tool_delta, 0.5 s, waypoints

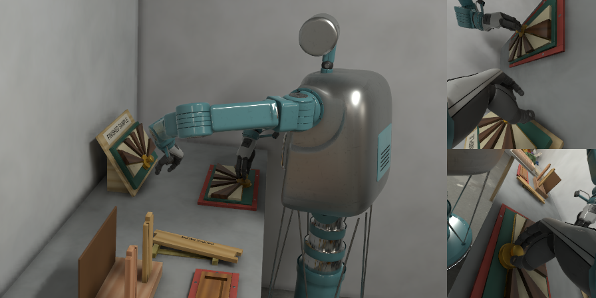R 131 711 1729, 1 100 1, -47 1 -88, 23, tips 15 26 125, 24 64 126, 7 65 126. L -160 666 1609, -41 88 26, -66 -8 -75, 26, tips 15 -18 124, 15 -75 126, 7 -44 74. Base. Camera 1529, 2 34 94, 100 -7 0

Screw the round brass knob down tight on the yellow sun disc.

R499499500499500613484t501517495i498491497m499491497 L500500500t500500500i500500500m500500499 B500500500
